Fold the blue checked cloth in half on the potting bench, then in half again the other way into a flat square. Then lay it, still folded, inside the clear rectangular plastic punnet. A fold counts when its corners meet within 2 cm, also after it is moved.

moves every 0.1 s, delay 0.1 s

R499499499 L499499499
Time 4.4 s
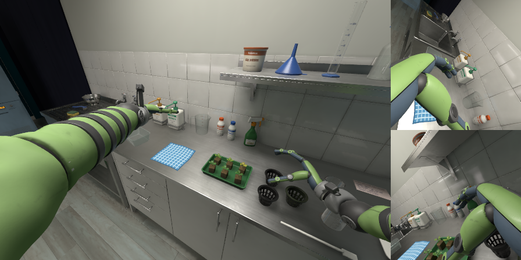C528 R578604365427534560548463580118t515472641i523610644m506610644e606539238 L465558399559532574581483443118t515527641i523390644m506390644e456530248

R499497499 L499497499
R499491499e500492500 L500491499e500492500
R500483499e500484500 L500483499e500483500
R500474499e500475500 L500474499e500476500
R500468499e499472498 L499468499e501473499
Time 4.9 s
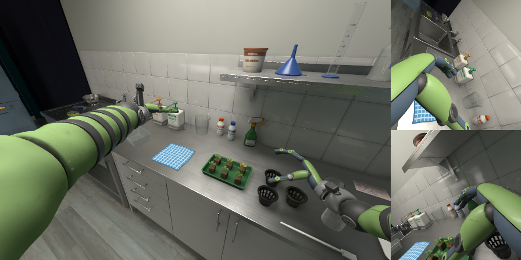C528 R578604365427534560548463580118t515472641i523610644m506610644e606538237 L465557399559532574581483443118t515527641i523390644m506390644e456529248

R499466499e498471497 L499467499e501473499
R499468499e499472498 L499469498e500473499
R499472499e500473500 L499472498e500473500
R500473499e501473501 L499473499e500473500
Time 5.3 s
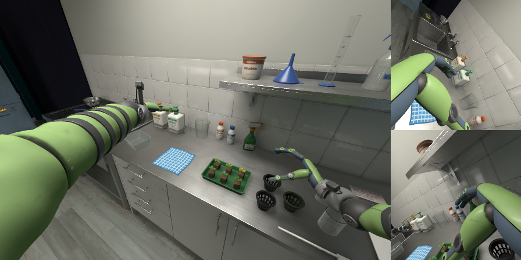C528 R578602365427534560548463580118t515472641i523610644m506610644e605539237 L465556399559532574581483443118t515527641i523390644m506390644e457530248

R499473499e501473501 L499473499e500473500
R499472499e500473500 L500472499e500473500
R499472499e500473500 L500472499e500473500
R500476499e501474502 L500476499e500473500
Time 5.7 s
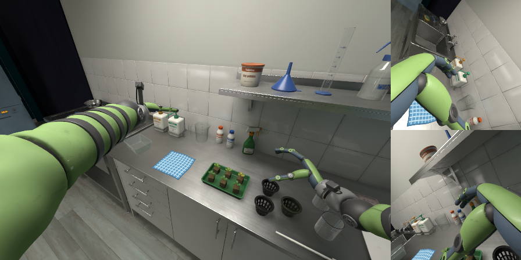C528 R578602365427534560548463580118t515472641i523610644m506610644e605539237 L465556399559532574581483443118t515527641i523390644m506390644e457530248

R500483499e502479504 L499484499e499477500
hold
R499498499
hold
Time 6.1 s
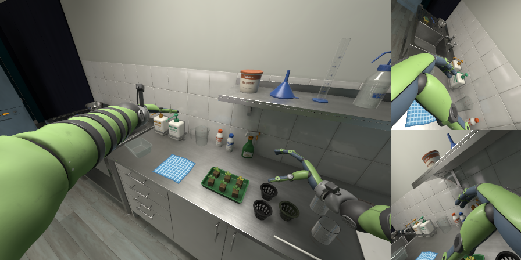C528 R579604365427534560548463580118t515472641i523610644m506610644e606539238 L465558399559532574581483443118t515527641i523390644m506390644e456530248

hold
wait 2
Li499500500m500508500
Li496500500m499534494
Li494500500m499567466
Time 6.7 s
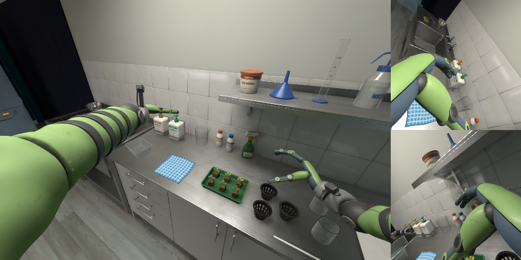C528 R578604365427534560548463580118t515472641i523610644m506610644e606539238 L465558399559532574581483443118t515527641i523390644m506390644e456530248

Li493500500m500562447
Li496500500m502537448
hold
Lm501503489
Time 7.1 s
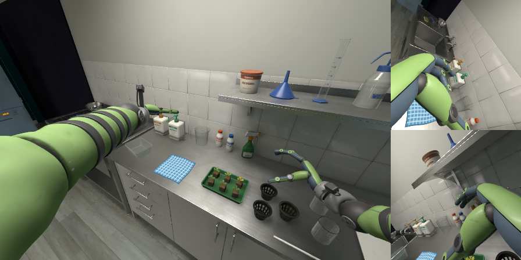C528 R578604365427534560548463580118t515472641i523610644m506610644e606539238 L465558399559532574581483443086t515528641i515390644m506464593e456530248

Lm500501496
hold
Ri499500500m499492500
Ri496500500m498462493
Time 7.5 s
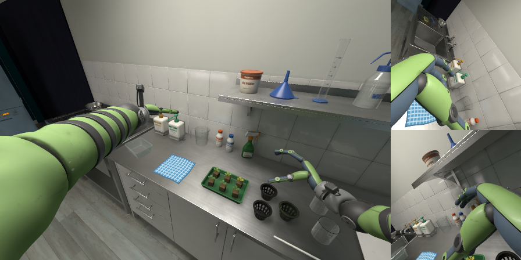C528 R578604365427534560548463580118t515472641i523610644m506610644e606539238 L465558399559532574581483443084t515528641i515390644m507467581e456530248

Ri494500500m499435469
Ri493500500m501437444
Ri496500500m502464449
hold
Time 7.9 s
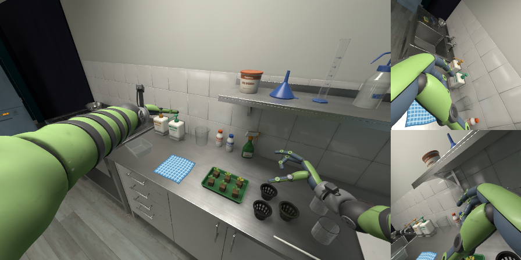C528 R578604365427534560548463580090t515472641i517610644m505545612e606539238 L465558399559532574581483443084t515528641i515390644m507467581e456530248

Rm501499490
Rm500500496
R498500499t500503501i500497500m500500498 L499500499t500497501i500503500
R491504498502501498500t500508502i500491500 L499508502501502504500t500492502i500509500
R481510497504501497500t500510502i500488500 L498519507501505508500t500490502i500512500
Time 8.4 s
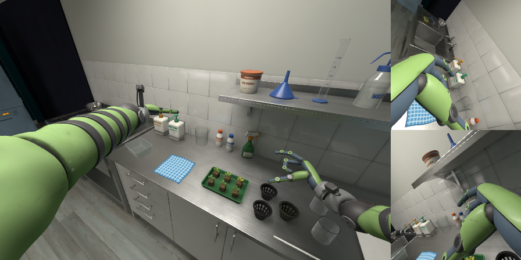C528 R578604365427534560548463580085t515472641i515610644m506534582e606539238 L465558399559532574581483443084t515528641i515390644m507467581e456530248

R469518496506502495500t500510503i500488500 L497533512501508513500t500490503i500512500
R460523496507502493500t500511501i500488500 L496542517502510517500t500489501i500512500
R453527495508503492500t500510500i500488500 L496547518502512519500t500490500i500512500
R451529495509503491500i500488500 L497548519502512520500i500512500
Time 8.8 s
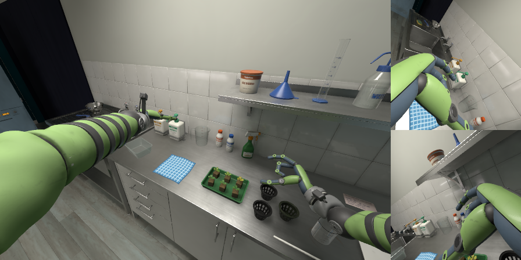C528 R570609364430534563548456576063t515486644i515594644m506534581e605540242 L465567403560539570578494437063t515514644i515406644m507467581e451529253

R449531494510503491500t500505500i500488500 L497549519502512520500t500495500i500512500
R449531495510503491500t500505501i500488500 L497549519502512520500t500495501i500512500
R449531494510503491500i500488500 L498549519502512520500i500512500
R449531494510504492500t500507499i500489500 L498548518502512520500t500493499i500511500
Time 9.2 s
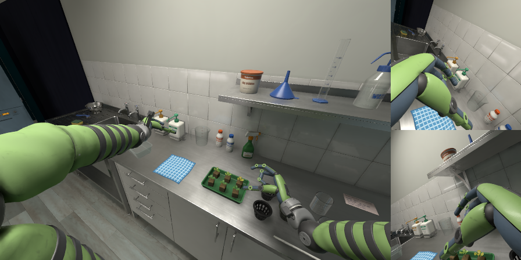C528 R556618363435534568545445570052t515490647i515581644m506534581e602543255 L464582408559549564569510428051t515510647i515419644m507467581e443527266

R449531494510504492500t500505500i500495500 L498548518503512520500t500494500i500505500
R449531494510503491500t500509501i500497500e470528558 L498549518503512520500t500491501i500503500
R448531494509503491500t500511501 L498549518503512520500t500489501
R448531494509503491500t500512501 L498549518502512520500t499488501
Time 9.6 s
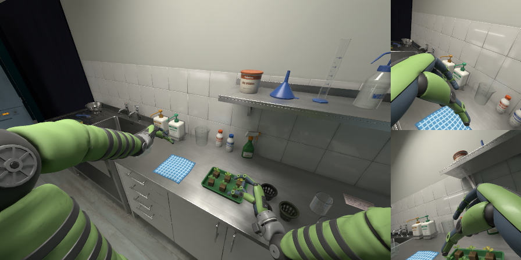C528 R540629362442532575542434562038t515499645i516569644m506534581e596551273 L463600415555561557554527420037t515501645i516431644m506467581e438528282

R449532494510503491500t499501500i500497499 L499548518502512520500t499499500i500503499
R449532494510503491500t499501500i500496499m500499497 L499548518502512520500t499499500i500504499m500501498
R449532494510503491500t499505500i499500500m500499500 L499548518502512520500t499495500i499500500m500501501
R449531495510503492500t499504501i500499500m500499499 L500549517502512520500t499495501m500501501
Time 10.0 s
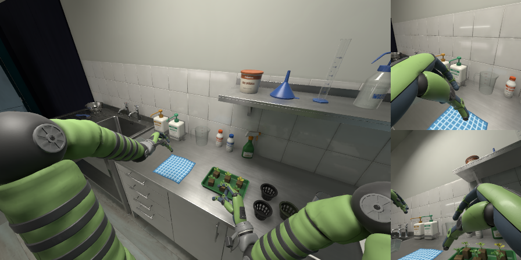C528 R521640361448529581536422551028t516507646i516566643m506534581e582563291 L462619422545573551531540414028t516493646i516434643m506466580e433531298

R450532498510503492500t499504501i500498500m501499497 L500549517502512520500t499495501i500498501
R452534501510503491500t499503500i500501500m500499501 L500549518502512520500i501502500m500501500
R453536505510504491500t499503500i500499500m500499500 L500548518502512520500i501504499m501501497
R455537507510504491500t499503500i500499500m500499497 L500547518503512520500i500499500m500501500e483528543
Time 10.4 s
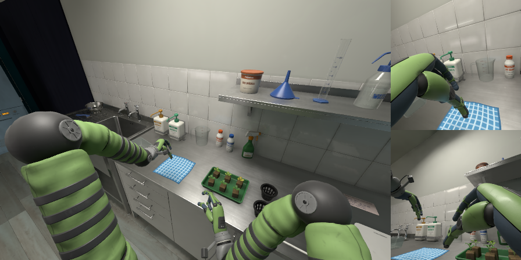C528 R504651361454525585529413541023t516511647i515565643m506534580e565578304 L461637428534581547509547412024t516488647i515433644m506466581e427538313

R456538510511504491500t499500500i500502501m500499501e463557521 L500545517503512520500i500501500m500501500
R457538512511503490500t499502500e480565520 L500543517502512520500t499500499i500497500m500501501
R459538513511503490500e489569518 L500540517502512520500i500501500
R460537513510503491500i500501500e482563512 L502538517502512520500t499498500i500502500m501501498
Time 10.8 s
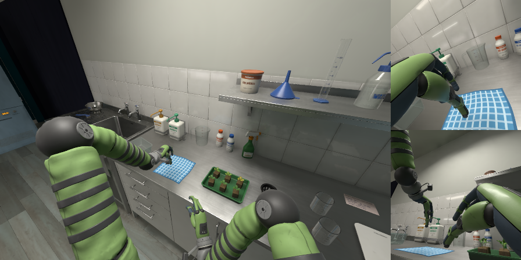C528 R490664364461519590521406528024t516512647i515567644m506535580e552596312 L461653434521587545485549414024t516488647i516434643m506465580e423547327

R461536512509503491500e470552505 L501535516502512520500m501501496
R463533511509503492500e464545500 L500532515502511519500i500498500m500501501
R469527509507502493500 L500526512502510516500
R477520507506501495500 L500519510502508512500
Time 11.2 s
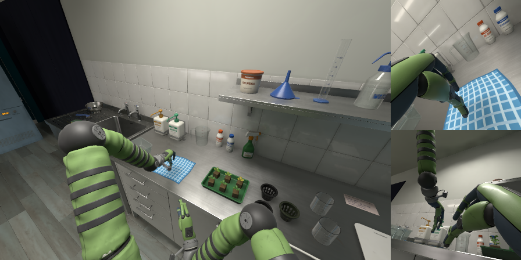C528 R478675369465513593512402518023t516513647i515568644m506535581e543615314 L460664439509589545465545418022t516488647i516436643m507465579e422555337

R487512504 L501511505
L501505501501502504500
hold
hold
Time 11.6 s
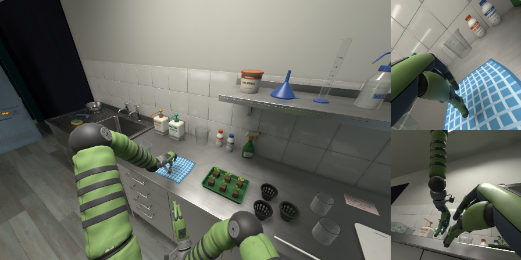C528 R471682371467509594507401512023t516513647i515568644m506535581e537622313 L460671443501589546452541422024t516488647i516433643m506465580e423558342

L500498499
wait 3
R501498498 L500497498
hold
hold
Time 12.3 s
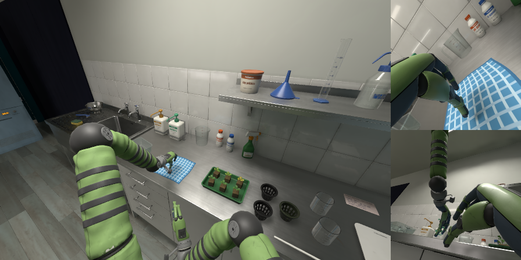C528 R471681371467509594507401512023t516513647i515568644m506535581e537622313 L460671443500588547452541422024t516488647i516433643m506465580e424558342

hold
L502505496499500499500
L503511494
L503516494
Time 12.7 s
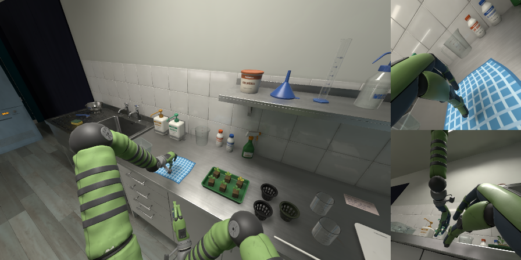C528 R471681371467509594507401512023t516513647i515568644m506535581e537622313 L460672442500589546452541422024t516488647i516433643m506465580e423558342

L502515496
L502513497
L501511498
L501507498
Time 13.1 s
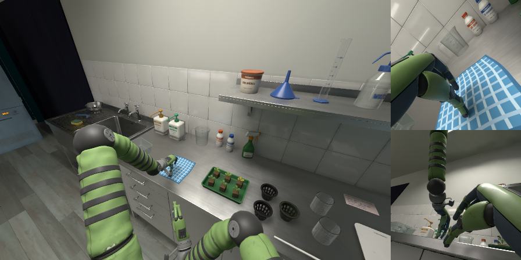C528 R471681371467509594507401512023t516513647i515568644m506535581e537622313 L460677441501589546453541422024t516488647i516433643m506465580e423561344

hold
R500499499 L500503498
Lt499499499
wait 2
L495502491t499499500
L490501482500501500500t499500500
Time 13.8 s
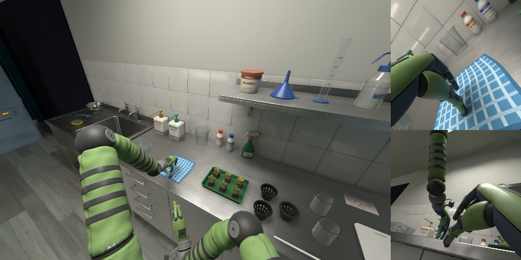C528 R471681371467509594507401512023t516513647i515568644m506535581e537622314 L460678441500589546453540422022t515485646i516433643m506465580e423561346

L485501473
L482501469500502500500
L481501467t499503499
L481500467500502500500
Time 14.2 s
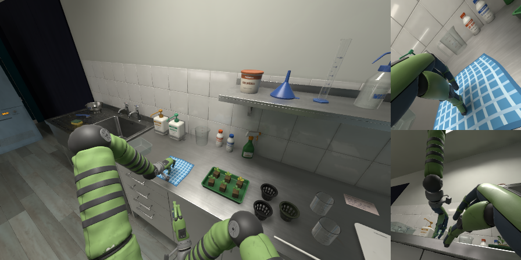C528 R471681371467509594507401512023t516513647i515568644m506535581e537622314 L456678435501589546452540422020t515484647i516433643m506465580e421559342

R501499499500501500500 L483500470t499504499
L486500474
L491500483500501500500
hold
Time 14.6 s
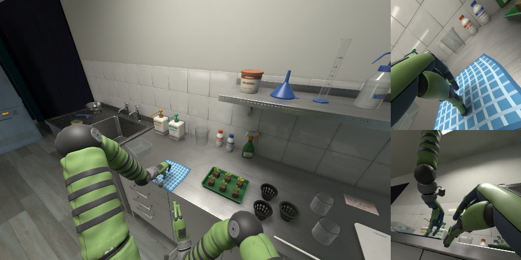C528 R471681371468509594507401512023t516513647i515568644m506535581e537622314 L451678426501589546450541423021t515485646i516433643m506465580e418556337

Lt499503499
hold
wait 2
R498501502501500499500 L499501496
R496504505503500498500 L498499494500500499500t499504499
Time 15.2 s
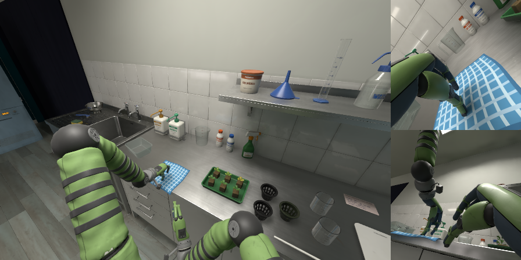C528 R471681371468509594507401512023t516513647i515568644m506535581e537622314 L450678423502589546450541424022t515485646i516433643m506465580e418556336

R494507508504500498500 L495491491502500498500
R494508508504500498500 L492483490505501495500
R494508509504500498500 L484481489510502492500
R494507509504499498500 L476485488514503489500t499499500
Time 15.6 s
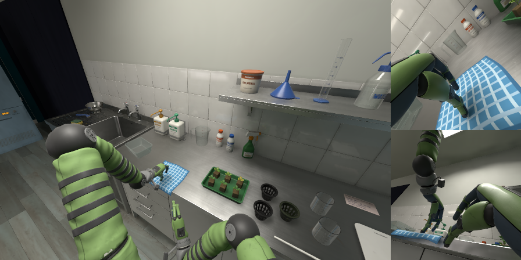C528 R469684374468506595505400508023t516513647i515568644m506535581e535625313 L448675421505587549451544425024t515488646i516433643m506465580e417554333

R493507511504499498500 L468494486516503487500
R493508511504500498500 L464500486517503486500
R493508512504500497500 L462503486518504486500
R493508512503500497500 L462504486518504485500
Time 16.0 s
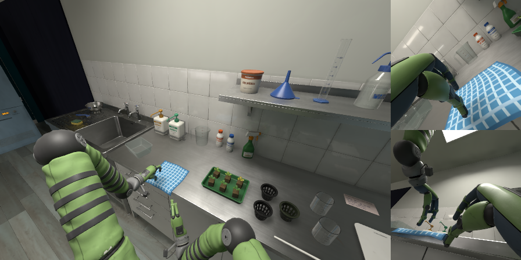C528 R467686378468502595502400503023t516513647i515568644m506535581e533630312 L438672418518576563456563436024t515488646i516433643m506465580e409558332

R494506512503500498500 L461504486518504485500
R495504511 L461504486518504485500
R496502510 L462504487518503486500
R496500510 L462505487518503486500
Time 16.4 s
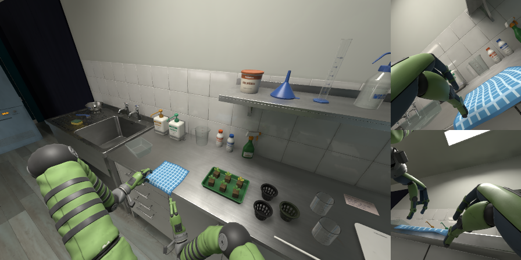C528 R465688382468500595500400500023t516513647i515568644m506535581e530634311 L428673415531560574465580451024t515488646i516433643m506465580e397571333

R496500510 L465508488518503486500e464555498
R496500510 L469513489518504485500
R496499510 L478521490518504485500
R497498509 L487530492518504485500e471578499
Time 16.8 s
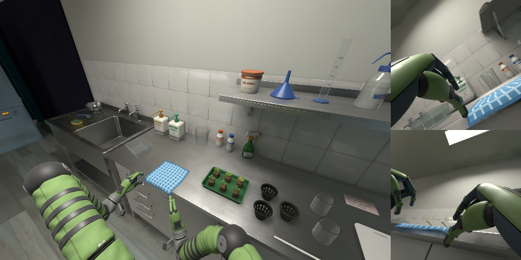C528 R464689386468500595500400500023t516513647i515568644m506535581e530636311 L417674412542537583477593470024t515488646i516433643m506465580e386587333

R497498509 L494535493518503486500e473585494
R497498509 L497536495517503486500e477587489
R497498509 L501530500514502489500e484576489
R497498508 L506522507510502492500e491562490
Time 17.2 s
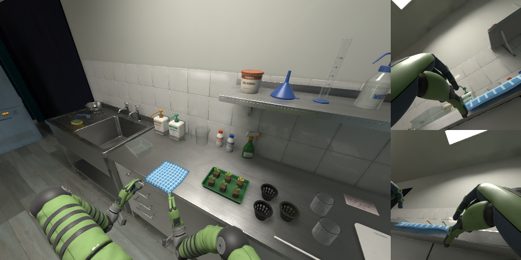C528 R462689390468500595500400500023t516513647i515568644m506535581e529638310 L413685410551509586495600492024t515488646i516433643m506465580e377614332

R498498507 L511512515506501495500e495542491
R498497506 L513504520e498529495
R498497505 L512498520e499515496
R498498505 L510496517e500510499
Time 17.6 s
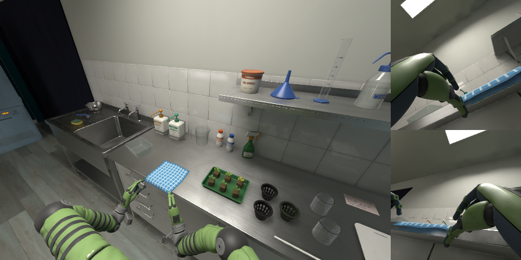C528 R461688393468500595500400500023t516513647i515568644m506535581e529639310 L416689414553500585501600500024t515488646i516433643m506465580e374631329

R499498503 L507495510e500504499
hold
hold
hold
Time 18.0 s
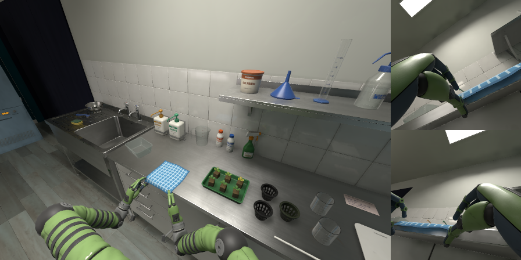C528 R461688394468500595500400500023t516513647i515568644m506535581e528639310 L419688419552500585501600500024t515488646i516433643m506465580e374633328

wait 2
Rt499504500i500494500 L500498499499500501500t500495500i500504500
R500497498499500500500 L500497499
R500496498498500501500t499504500i500494500 L500496498498500502500t499495500i499504500
Rt499504500i500494500 L500496498498500502500t499495500i500504500
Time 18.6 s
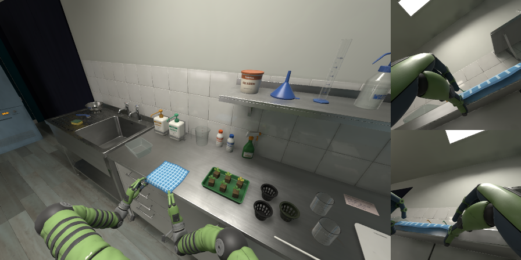C528 R461688394468500595500400500020t516514647i515563644m506535581e528639310 L419688419552501585500600499020t516485647i516436644m506465580e374632328

R500496499498500502500t499504500i500494500 L500496498497500502500t499495500i500504500
R500497499498500502500t499504500i500494500 L500496499t499495500i500504500
R500496499497500502500t499505500i500494500 L500496499498500501500t499495500i500504500
R500497498i500494500 L500495499498500501500t499495500i500504500
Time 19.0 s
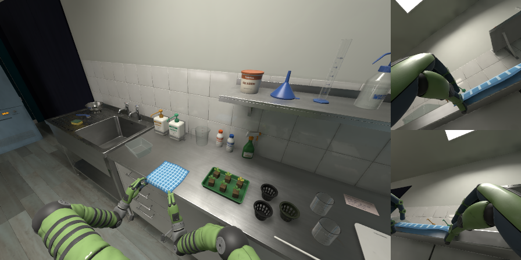C528 R461687394468502595502400503014t516517647i515557644m506535581e529638310 L419687419552505585498600496014t516481647i515440644m506465580e374629328

R500496498498500501500t499505500i500494500 L500495498497500502500t499495500i500505500
R500496498498500501500t499505500i500493499 L500495498497500502500t499495500i500505500
R500496498497500502500i500493499 L500496498497500502500t499495500i500505500
R500497498t499504500i500494500 L500496498i500505500
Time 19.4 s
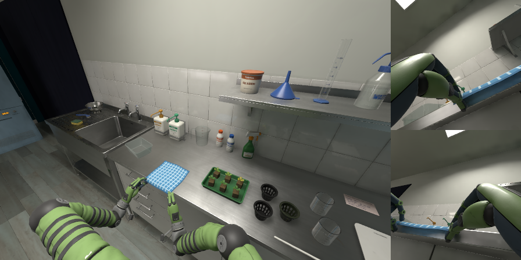C528 R461686394468505595504400506005t516522647i516548644m506535581e529636311 L419686419552509585496600492006t516477647i515446644m506465580e374626328

R501497499498500502500t499504500i500495500 L500496499498500502500t499496500i500505500
R501496499498500501500t499504500i500495500 L500496499498500502500t499496500i500505500
R501496499498500501500t499504500 L500496499497500502500i500505500
R500496498497500501500 L501495498497500502500i500506499
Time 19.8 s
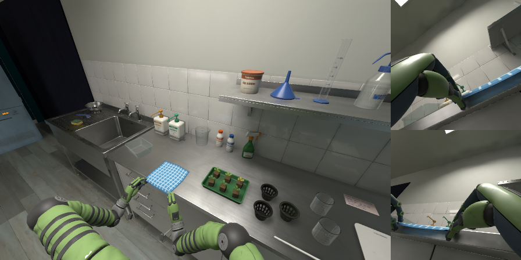C528 R461686394468507595505401509000t516524647i516543644m506535581e530635311 L419686419552511585494599490002t516474647i515450644m506465581e374623328

R500494498496500502500t499504499 L501490498494500503500t499496499i500506499
R500490499495500504500 L501484500491500505500i500505500
R501484500492501505500t499504499 L501476502487500508500i500505500
R502480501490501506500t499505499 L502472503484500510500t499495499
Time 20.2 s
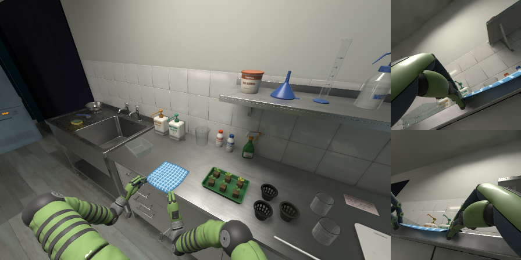C528 R461684394468511594508401514000t516526646i515542645m506535581e531632312 L419683419551520583490598482000t516473646i515455645m506465581e374617327

R503475503487502507500t499505500 L504470506481500512500t499499500i500504498
R504474505485502509500t499500500 L507472508480500512500t499490500i502513494m500501498
R504474507483502510500t499509500i502489495m501499498 L508473510480500512500t500480499i504521489m500500496
R506474509482502510500t500519499i504480490m501500496 L508474511480500512500t501472497i506526485
